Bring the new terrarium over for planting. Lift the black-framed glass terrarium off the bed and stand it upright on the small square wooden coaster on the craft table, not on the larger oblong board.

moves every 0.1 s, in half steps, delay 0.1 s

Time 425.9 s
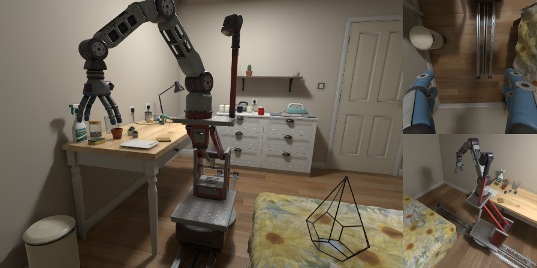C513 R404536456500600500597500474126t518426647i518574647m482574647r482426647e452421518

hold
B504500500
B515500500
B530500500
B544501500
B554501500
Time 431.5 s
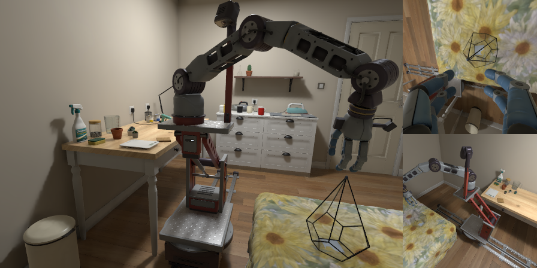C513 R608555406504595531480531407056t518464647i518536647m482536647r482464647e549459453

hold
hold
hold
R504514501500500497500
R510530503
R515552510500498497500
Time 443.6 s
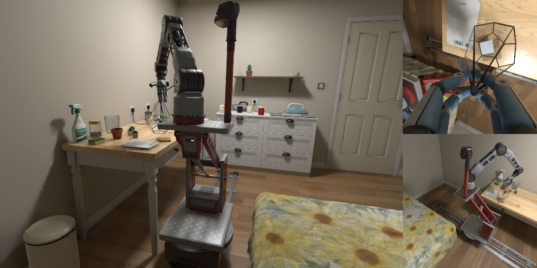C513 R432531644511594467503533594000t519496646i518508647m482504645r482495645e456421593

R500498500i504457465
R506506500i504457464
R513514500i504457464
R520522501i504457464
R524526499i504457464
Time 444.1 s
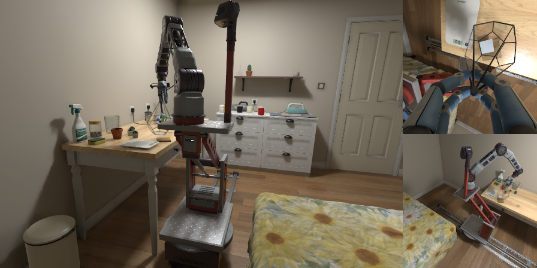C513 R434534644511594467503533594000t519495646i518508646m482504645r482495645e457421593

R527530499i504457464
R524528499i504457464
R516524500i504457464
R504518498i504457464
R492512501500500497500i504457464
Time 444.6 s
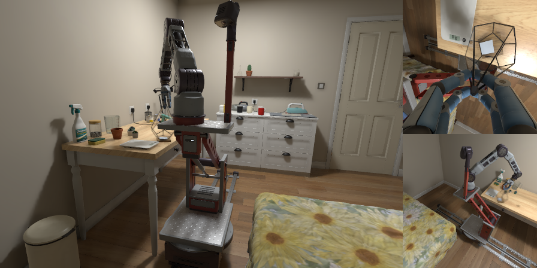C513 R439542644511594467503533594000t519495646i518508646m482504645r482495645e458423596

R482508503501500493500i504457464
R482506503501500493500i504457464
R487508500500500494500i504457464
Ri504458464
R498506499i504458465
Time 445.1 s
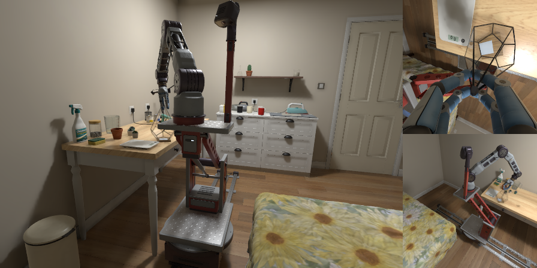C513 R436543644516593467505533594000t519495646i518508646m482504645r482495645e455426598

Ri504458465
Ri504458465
R503508500t499519490i502465476m500471481r500529481
R503508500500500497500t500507497i502487494m500489495r500511495
Rt500499500i500501500m500500501r500500501
Rm500501500r500499500
Ri500501500
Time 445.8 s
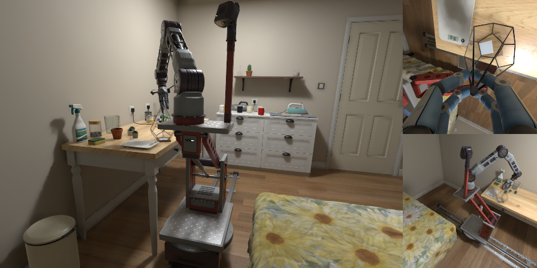C513 R435544645517593467505533594000t519493646i518509646m482506646r482494646e454427598

Rt500500499m500500499r500500499
Rt500498499i500502499m500502499r500498499
Rt500493500i500507500m500506500r500494500
Rt500492500i500508500m500506500
Rt500495500i500508500m500505501r500495501
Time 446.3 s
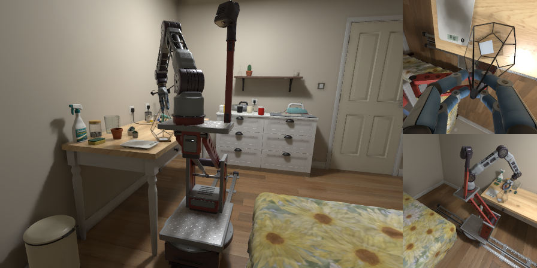C513 R436544644517593467505533594007t519489646i518512646m482509645r482491645e454427598

R500502500500498503500t500499500i500505500m500503501r500497501
R504506498501486508500
R507510498501474511500t500498500i500505500m500504500r500496500
R507510498502472513500m500504500r500496500
R507510498501476511500i500504500
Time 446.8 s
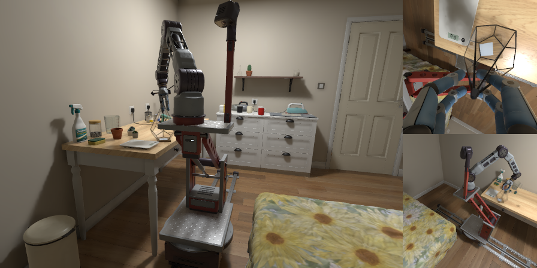C513 R436546644515594469494533594020t519484646i518520646m482515646r482485646e455426598

R503504503502486507500t500495500m500505500r500495500
R499502507t500492500i500504500m500508500r500492500
R498500509t500490500i500507500m500510500r500490500
R498500512t500489500i500509500m500511500r500489500
R497498513t500489500i500511500m500512500r500489500
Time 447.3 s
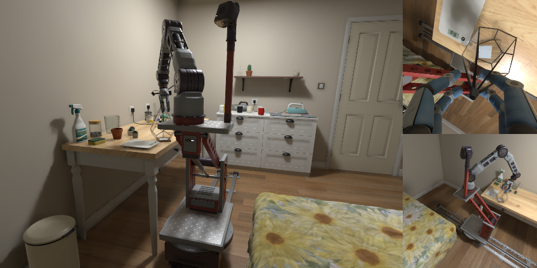C513 R437547645514595472481531593036t519475646i518527646m482524646r482476646e455426598

R497496513t500489500i500511500m500512500r500488500
R497490513t500489500i500512500m500512500r500488500
R498480512t500489500i500512500m500512500r500488500
R497462510t500489500i500512500m500512500r500488500
R497446510t500490500i500511500m500511500r500489500
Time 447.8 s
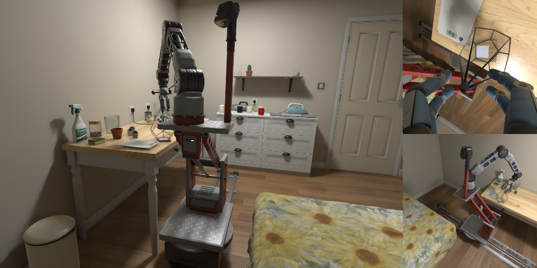C513 R436545649514595472482531593070t519457646i518543646m482542647r482458647e456426598

R498428509t500490500i500511500m500511500r500489500
R499414507t500489500i500511500m500511500r500489500
R500408506t500489500i500511500m500512500r500488500
R500410506t500489500i500511500m500511500r500488500
R499424504t500492501i500511500m500511500r500489500
